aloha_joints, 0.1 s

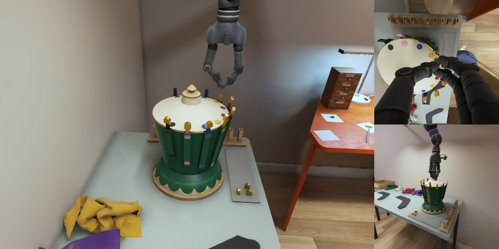R joints 125 21 -119 106 -67 28 -41, 727 -52 334, -2 -1 -100, -84 -54 2, 0, tips 0 -7 174, 15 12 178, -15 1 174. Torso joints 718. Base. Camera 371 604 619, 51 -68 -52, -79 -61 3
[2.190, 0.371, -2.085, 1.849, -1.175, 0.492, -0.721, 0.00, 0.000, -0.007, 0.174, 0.015, 0.012, 0.178, -0.015, 0.001, 0.174, 0.718, 0.000, 0.000, 0.000]

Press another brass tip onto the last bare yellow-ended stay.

[2.182, 0.372, -2.085, 1.852, -1.169, 0.478, -0.715, 0.00, 0.000, 0.023, 0.155, 0.015, -0.022, 0.159, -0.015, -0.018, 0.163, 0.718, 0.000, 0.000, 0.001]
